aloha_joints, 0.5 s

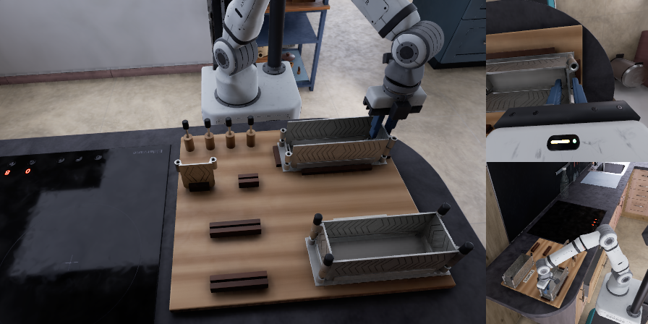R joints -38 20 98 0 63 38, 463 320 86, -1 0 -100, 0 100 0, 20. Torso joints 555. Base. Camera 990 -39 626, -65 3 -76, 8 100 -2
[-0.671, 0.344, 1.712, 0.001, 1.092, 0.671, 0.19, 0.555, 0.000, 0.000, 0.000]

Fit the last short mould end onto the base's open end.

[-0.637, 0.285, 1.675, 0.004, 1.186, 0.705, 0.19, 0.555, 0.000, 0.000, 0.000]
